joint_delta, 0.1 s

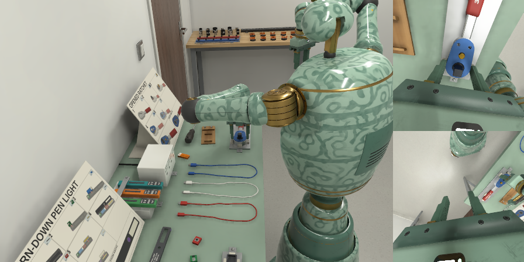R joints 145 49 -107 131 -86 104 -137, 310 -183 320, 0 0 -100, 0 100 0, 46. L joints 84 30 -98 111 105 -98 -112, 400 92 40, 0 0 -100, -71 -71 0, 57. Torso joints 344. Base. Camera -564 984 875, 71 -48 -52, -60 -80 -8

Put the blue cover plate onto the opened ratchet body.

R500500500499500500499500 L497500500498497502498490 B500500500
